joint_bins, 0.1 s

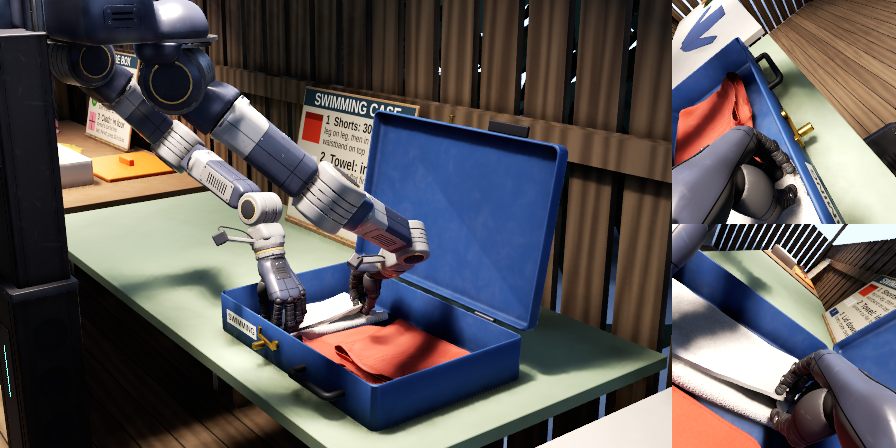R joints 38 51 -95 44 -57 53 79, 512 -127 48, 3 21 -98, 14 97 21, 16, tips 16 34 123, 21 65 125, 4 64 125, -13 65 122, -29 68 110. L joints 7 46 -102 75 58 -46 -14, 299 -105 46, -7 18 -98, 0 98 18, 13, tips 15 -35 123, 22 -61 125, 4 -64 125, -14 -65 122, -29 -68 111. Torso joints 760. Base. Camera -510 -1455 716, 56 78 -28, 81 -59 -1

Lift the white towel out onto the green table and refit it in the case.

128 129 126 130 126 126 132 105 128 130 128 129 129 127 128 130 128 128 128 128 128 129 128 131 127 127 129 129 131 125 87 128 128 128 127 126 128 128 127 128 128 127 129 128 128 128 128 128 128 128
